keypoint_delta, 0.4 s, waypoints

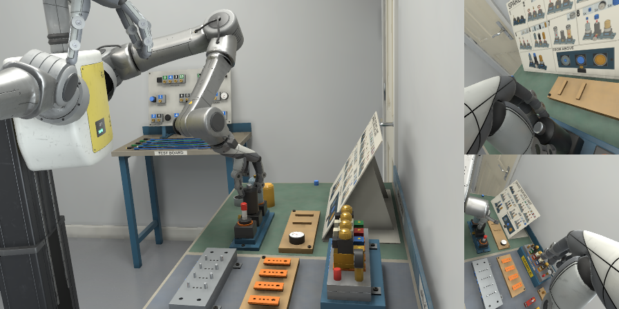R -216 13 856, 0 100 0, 93 0 36, 104, tips 9 -10 133, 25 112 135, 7 113 135, -11 113 131. L 14 413 1267, 1 100 0, -75 0 -66, 35, tips 14 -24 134, 26 -76 136, 7 -76 135, -11 -47 60. Base. Camera 535, -2 24 97, 100 8 0

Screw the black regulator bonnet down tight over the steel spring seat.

R500500500t500500500i500500500r500500500 L501501500503499522496499477t501490498i499507499m500505498r500500500
